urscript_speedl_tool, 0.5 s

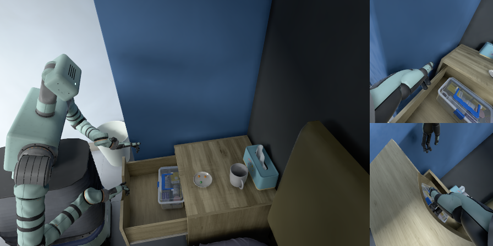R -357 1125 732, 33 92 20, 79 -39 48, 0, tips 50 79 70, 20 52 99, 5 48 102. L -309 1007 909, 64 57 -51, -43 -28 -86, 0, tips 55 -80 67, 20 -68 88, 4 -71 93. Base. Camera 1546, -2 65 76, 100 3 0

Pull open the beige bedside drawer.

speedl(in_tool([-0.007, 0.023, -0.009, 0.00, 0.00, 0.00]), a=5) # right
rq_move(255) # right
set_thumb([0.004, -0.003, 0.002]) # right
set_index([0.002, 0.016, 0.006]) # right
set_middle([0.000, 0.021, 0.008]) # right
speedl(in_tool([0.000, 0.000, 0.000, 0.00, 0.00, 0.00]), a=5) # left
rq_move(255) # left
set_thumb([0.000, 0.000, 0.000]) # left
set_index([0.000, 0.000, 0.000]) # left
set_middle([0.000, 0.000, 0.000]) # left
set_base([0.000, 0.000, 0.000])
